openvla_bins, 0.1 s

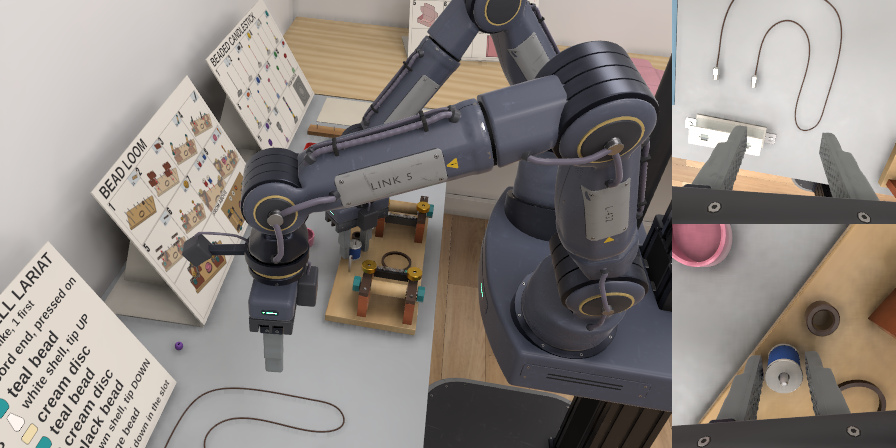R 35 46 1196, -4 78 62, 85 -29 43, 34. L -71 142 757, -5 78 62, 6 -62 78, 60. Base. Camera 813, 4 -79 -62

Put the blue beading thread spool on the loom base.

128 128 128 128 128 128 96 128 128 128 128 128 128 139 128 128 128
